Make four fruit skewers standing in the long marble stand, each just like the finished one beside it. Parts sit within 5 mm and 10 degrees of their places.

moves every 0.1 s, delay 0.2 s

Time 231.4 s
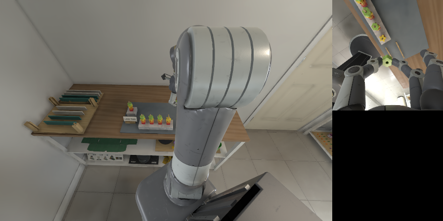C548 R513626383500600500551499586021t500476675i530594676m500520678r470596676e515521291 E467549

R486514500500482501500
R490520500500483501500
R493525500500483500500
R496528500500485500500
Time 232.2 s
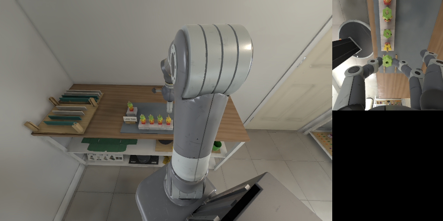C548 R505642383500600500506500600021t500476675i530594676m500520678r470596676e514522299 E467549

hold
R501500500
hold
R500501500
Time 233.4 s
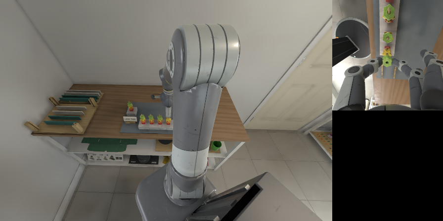C548 R503653383500600500504500600021t500476675i530594676m500520678r470596676e514524306 E467549

R501520500
R500514500
R499507499
hold
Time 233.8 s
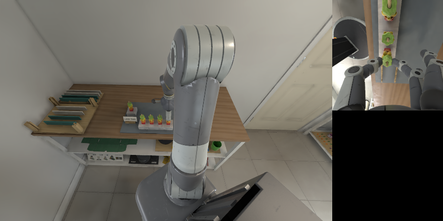C548 R504661383500600499504501600021t500476675i530594676m500520678r470596676e514525311 E467549

hold
R500500500500499500500t500504499m500495499
Rt500501500m500499500
Rt500498500m500501500
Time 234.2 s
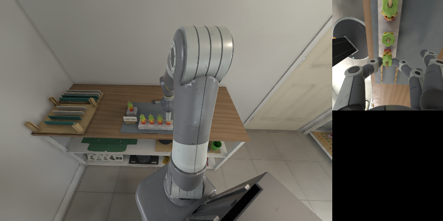C548 R503662383500600500504500600021t500476675i530594676m500519678r470596676e515526312 E467549

R500498500t500497500m500502500
R500492500t500496500m500503500
R500485500t500492500i500509496m500509500r500508496
R500474500t500484500i500516492m500517500r500518490
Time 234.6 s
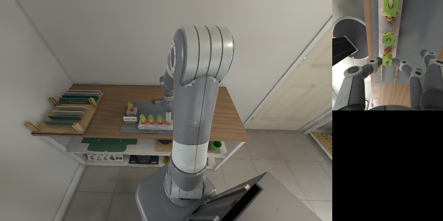C548 R503661383500600500504500600026t500473676i530594676m500522678r470596676e515525311 E467549

R502464500t500477500i500521488m500524500r500520488
R508460500500501500500t500474500i500519487m500526500r500518488
R515461500t500482500i500514490r500513490
R521468500i500509493r500509493
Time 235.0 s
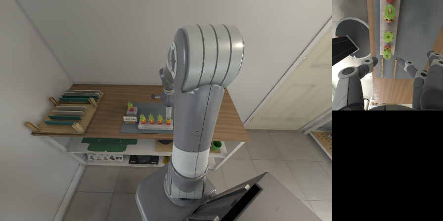C548 R504649383500600500504500600060t500457676i530612667m500541678r470613666e514523304 E467549

R523477499i500505496
R520485499t500498500i500502498r500503498
R515489500
R508494500500500500500i500501499m500501500
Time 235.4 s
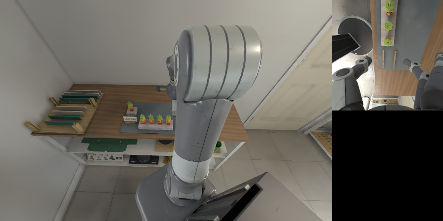C548 R514635383500600500504500600088t500443676i530623658m500555678r470624657e515521295 E467549

R503499500
Rr500502498
Rr500502498
hold
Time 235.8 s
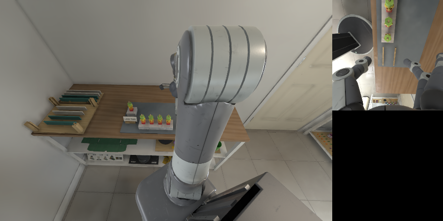C548 R516634383500600500504500600089t500443676i530624657m500555678r470623659e515521294 E467549

hold
hold
hold
hold
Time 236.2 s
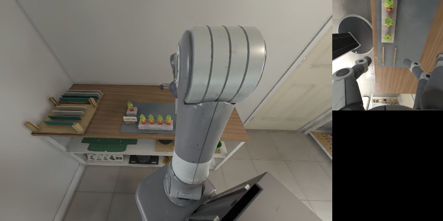C548 R516634383500600500504500600089t500443676i530624657m500555678r470623659e515521294 E467549

hold
Rr500503497
hold
hold
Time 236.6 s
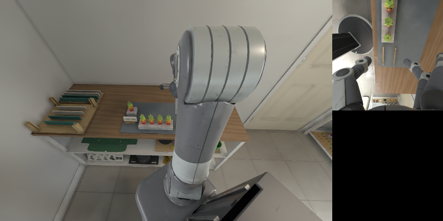C548 R516634383500600500504500600089t500443676i530624657m500555678r470623659e515521294 E467549

done
